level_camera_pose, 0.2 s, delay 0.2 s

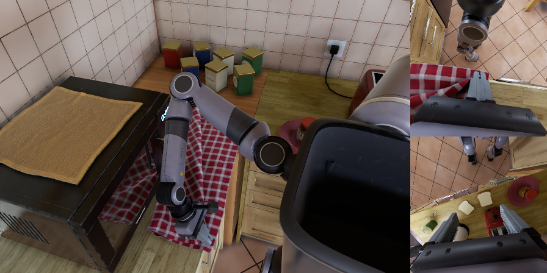R 640 443 617, 0 100 0, -90 0 44, 94. L -11 818 410, 43 89 -15, -33 0 -94, 3. Camera 844, -1 69 72, 100 2 0
R660611404500600500410500544094 L497705353543589485467500406003

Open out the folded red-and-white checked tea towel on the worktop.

L498705352543589485467500406002
